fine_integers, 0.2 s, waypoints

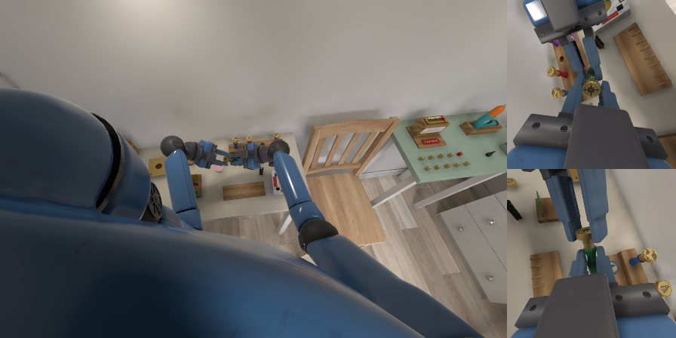R 452 279 902, -15 77 -62, 87 40 29, 19. L 430 307 929, 48 -53 -70, -83 0 -56, 30. Base. Camera 89 27 1644, 43 19 -88, 41 -91 0
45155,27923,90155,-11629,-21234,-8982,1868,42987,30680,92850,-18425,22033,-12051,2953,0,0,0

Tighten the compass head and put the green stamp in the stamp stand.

45176,27903,90200,-11658,-21193,-8954,0,42918,30640,92942,-17000,22678,-11799,2792,-5,0,3
